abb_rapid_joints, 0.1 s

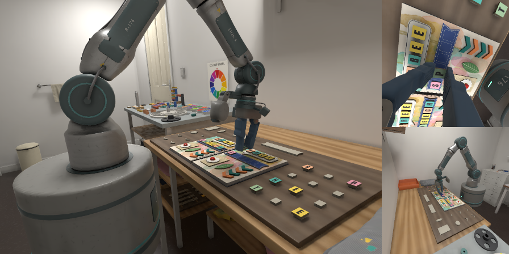R joints -9 32 115 -3 44 -96, 469 57 70, -17 -7 -98, -94 -30 19, 24. Torso joints 136. Camera 186 -606 319, 17 96 -23, 98 -19 -7
MoveAbsJ [-8.6,31.6,115.0,-3.3,43.7,-96.4], vmax, fine, tool0;
g_MoveTo 24.0;
Set_torso [135.5];

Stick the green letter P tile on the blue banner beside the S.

MoveAbsJ [-11.0,31.5,117.0,-1.9,41.3,-95.2], vmax, fine, tool0;
g_MoveTo 20.2;
